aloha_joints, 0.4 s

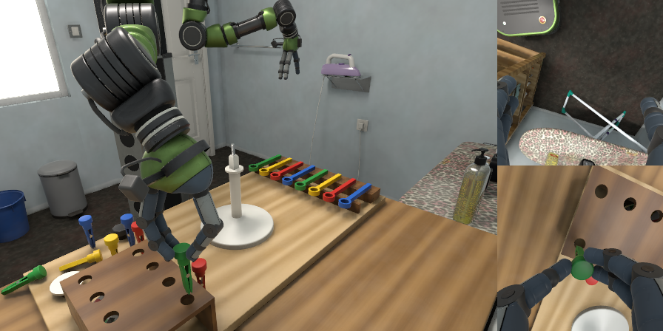R joints 55 21 69 32 -66 113, 442 -659 180, -1 -10 -99, -100 -4 2, 15, tips 0 -16 144, 12 12 145, -12 18 147. L joints 21 -19 126 -33 -85 -125, 329 380 261, 0 0 -100, 17 99 0, 126, tips 0 75 145, 12 -74 147, -12 -74 147. Torso joints 842. Base. Camera 655 -944 449, -34 85 -41, 93 36 -3
[0.373, -0.327, 2.205, -0.582, -1.485, -2.178, 1.00, 0.000, 0.075, 0.145, 0.012, -0.074, 0.147, -0.012, -0.074, 0.147, 0.958, 0.358, 1.205, 0.565, -1.144, 1.976, 0.12, 0.000, -0.016, 0.144, 0.012, 0.012, 0.145, -0.012, 0.018, 0.147, 0.842, 0.000, 0.000, 0.000]

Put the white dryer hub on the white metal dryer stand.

[0.372, -0.329, 2.206, -0.583, -1.485, -2.176, 1.00, 0.000, 0.075, 0.145, 0.012, -0.074, 0.147, -0.012, -0.074, 0.147, 0.948, 0.368, 1.182, 0.542, -1.125, 1.974, 0.00, 0.000, -0.009, 0.142, 0.012, 0.010, 0.144, -0.012, 0.009, 0.144, 0.842, 0.000, 0.000, 0.000]
